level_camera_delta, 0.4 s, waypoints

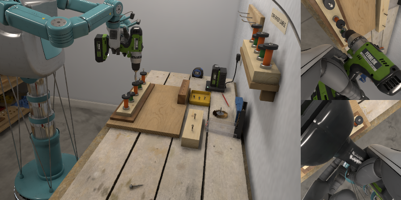R -151 365 1307, 1 68 73, -7 73 -68, 0, tips 21 57 110, 21 45 88, 5 37 79. L -114 316 1287, 5 -26 -97, -1 -97 26, 76, tips 15 13 123, 16 -113 121, 6 -43 74. Base. Camera 648, 1 44 90, 100 -3 0

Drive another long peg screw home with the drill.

R499508499499500502500t509529474i499491490m501498490 L500504500500500500484t500500500i499523507m501500500 B500500500
